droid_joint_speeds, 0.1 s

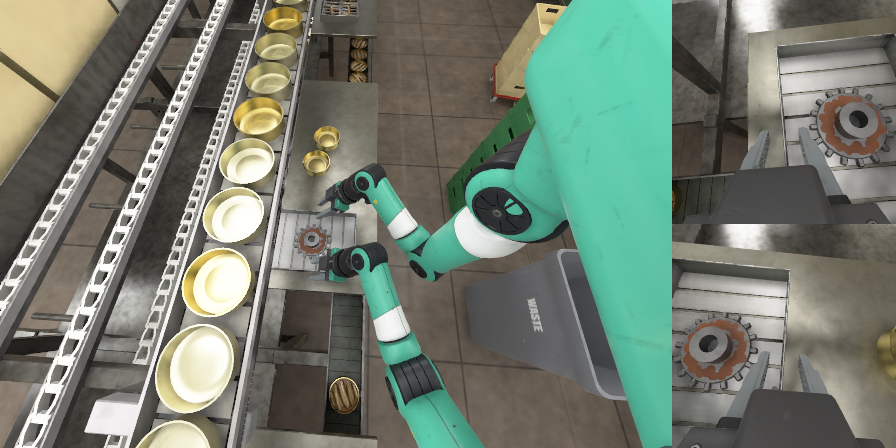R joints 49 -9 119 -155 86 135, 278 -362 991, 56 0 -83, 0 -100 0, 37. L joints -69 24 76 148 87 -113, 278 -165 991, 56 0 -83, 0 -100 0, 37. Torso joints 452. Base. Camera 204 -56 1663, 3 -36 -93, -100 -7 0

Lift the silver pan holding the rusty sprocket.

[0.01, -0.03, -0.14, 0.01, -0.15, -0.08, 0.54, 0.00, 0.00, -0.16, -0.01, -0.13, 0.09, 0.54, 0.000, 0.000, 0.000, 0.00]
